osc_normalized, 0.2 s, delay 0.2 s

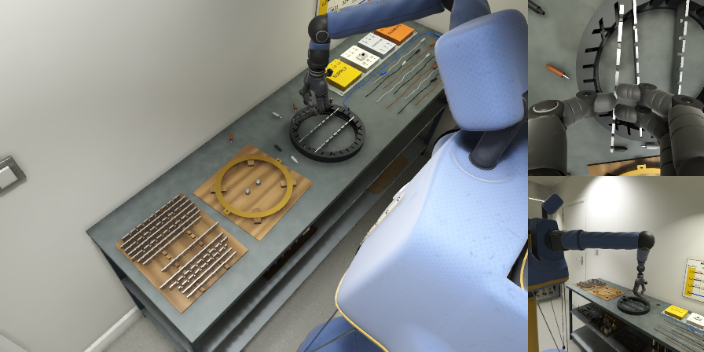R 694 -513 89, -1 -2 -100, -98 22 0, 0, tips 0 -11 159, 15 9 160, -15 9 160. Camera 45 555 1233, 40 -47 -79, -76 -65 0

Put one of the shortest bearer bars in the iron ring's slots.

[0.010, -0.005, -0.083, 0.001, 0.009, 0.055, 1.00, 0.000, 0.000, 0.000, 0.000, 0.000, 0.000, 0.000, 0.000, 0.000]
